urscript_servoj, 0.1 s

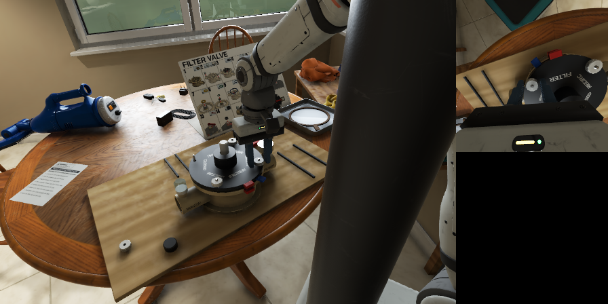R joints -65 14 113 1 52 -168, 247 413 126, -1 1 -100, -80 60 1, 34. Torso joints 355. Base. Camera -214 145 529, 64 51 -57, 56 -82 -10
servoj([-1.1415, 0.2484, 1.9730, 0.0138, 0.9162, -2.9354])
rq_move(177)
set_torso([0.355])
set_base([0.000, 0.000, 0.0000])

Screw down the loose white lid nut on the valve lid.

servoj([-1.1449, 0.2463, 1.9765, 0.0045, 0.9104, -2.9264])
rq_move(223)
set_base([0.000, 0.000, 0.0001])
